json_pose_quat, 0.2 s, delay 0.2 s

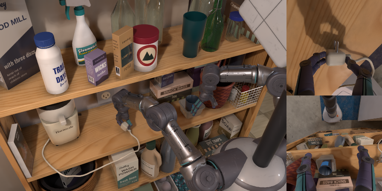R 275 19 184, 0 0 -100, 0 100 0, 83, tips 0 -50 96, 8 49 97, -8 49 97. L 444 298 37, 4 -4 -100, -88 -47 -2, 33, tips 0 24 96, 8 -20 97, -8 -20 97. Camera -321 538 927, 69 -30 -67, -39 -92 0
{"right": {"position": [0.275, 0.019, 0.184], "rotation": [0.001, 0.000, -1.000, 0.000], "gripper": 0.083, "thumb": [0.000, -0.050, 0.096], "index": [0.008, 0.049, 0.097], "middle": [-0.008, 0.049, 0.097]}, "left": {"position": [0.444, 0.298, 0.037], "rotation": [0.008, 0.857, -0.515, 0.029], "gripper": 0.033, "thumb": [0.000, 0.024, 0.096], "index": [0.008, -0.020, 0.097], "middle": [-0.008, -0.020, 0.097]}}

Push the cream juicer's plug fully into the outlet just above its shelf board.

{"right": {"position": [0.275, 0.018, 0.184], "rotation": [0.000, 0.000, -1.000, 0.000]}, "left": {"position": [0.445, 0.300, 0.034], "rotation": [0.068, 0.982, -0.161, 0.065], "gripper": 0.018, "thumb": [0.000, 0.011, 0.093], "index": [0.008, -0.011, 0.094], "middle": [-0.008, -0.010, 0.094]}}
